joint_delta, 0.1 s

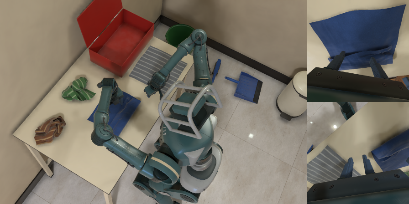R joints 126 52 -117 140 -85 77 -75, 322 -188 75, 17 -5 -98, 36 93 2, 29. L joints 106 6 -107 75 -62 86 41, 453 -14 65, -18 4 -98, -39 -92 4, 75. Torso joints 262. Base. Camera -59 686 1758, 18 -44 -88, -86 -50 7

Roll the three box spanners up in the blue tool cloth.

R505502500539459493472496 L500496494483518504566504 B500500500
